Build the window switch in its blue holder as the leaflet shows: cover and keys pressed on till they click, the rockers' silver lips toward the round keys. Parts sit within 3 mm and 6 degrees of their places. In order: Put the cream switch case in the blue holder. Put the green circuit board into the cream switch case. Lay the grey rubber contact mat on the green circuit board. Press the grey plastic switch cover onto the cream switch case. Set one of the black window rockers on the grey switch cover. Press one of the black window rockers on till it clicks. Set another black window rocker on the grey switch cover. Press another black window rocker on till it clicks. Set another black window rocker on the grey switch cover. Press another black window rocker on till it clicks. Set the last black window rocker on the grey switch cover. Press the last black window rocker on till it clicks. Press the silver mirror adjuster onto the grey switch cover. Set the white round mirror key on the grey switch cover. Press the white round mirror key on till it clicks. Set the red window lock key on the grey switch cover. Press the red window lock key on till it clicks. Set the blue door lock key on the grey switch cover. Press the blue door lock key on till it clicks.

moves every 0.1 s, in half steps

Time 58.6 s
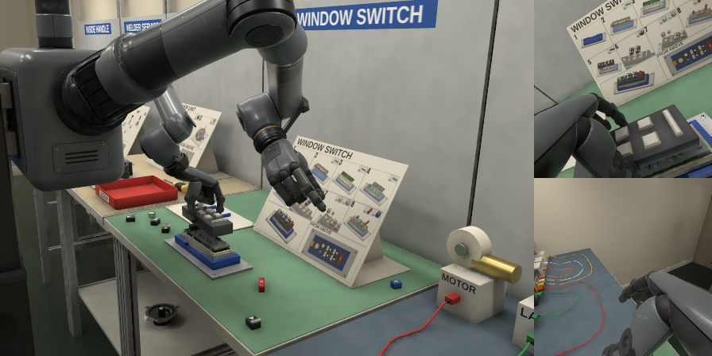C515 R522568468562577486480498402045t517504624i527588625m506544575r487540566e495487429 L462606549508599488425498434032t516488623i526423625m506455563r486457556e413517613

L501508471
L499504492
hold
hold
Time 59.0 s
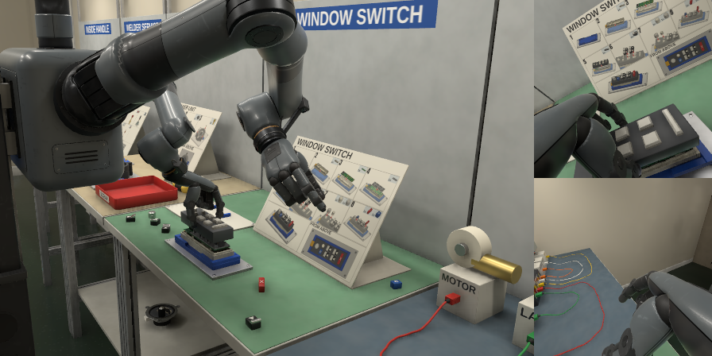C515 R522568468562577486480498402045t517504624i527588625m506544575r487540566e495487429 L462607545508599487425498434032t517488623i526423625m506455563r486457556e416520611

L500508500502498501500
L500516497502496501500
L501520498
L500520500
